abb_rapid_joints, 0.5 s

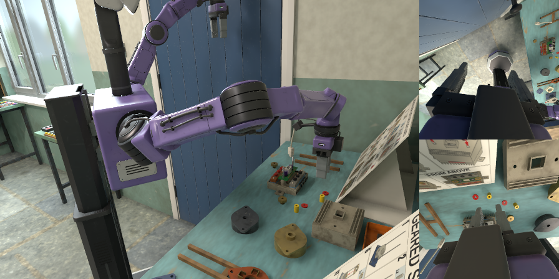R joints 123 45 46 82 -38 -90 104, 573 -322 107, 0 0 -100, -80 -60 0, 30. L joints 153 6 1 36 65 -161 67, 508 300 503, 0 0 -100, 0 -100 0, 94. Torso joints 672. Base. Camera 25 -925 543, 29 88 -37, 94 -34 -8
T_ROB_R: MoveAbsJ [122.7,45.2,46.1,82.4,-37.7,-89.7,104.5], vmax, fine, tool0;
T_ROB_R: g_MoveTo 30.3;
T_ROB_L: MoveAbsJ [153.4,5.7,1.2,35.8,65.0,-160.9,66.9], vmax, fine, tool0;
T_ROB_L: g_MoveTo 94.0;
Set_torso [672.0];
Set_base [0.0,0.0,0.0];

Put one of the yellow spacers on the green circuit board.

T_ROB_R: MoveAbsJ [116.7,44.9,44.9,82.1,-43.3,-81.9,104.2], vmax, fine, tool0;
T_ROB_L: MoveAbsJ [153.3,5.7,1.2,35.6,65.7,-161.7,67.6], vmax, fine, tool0;
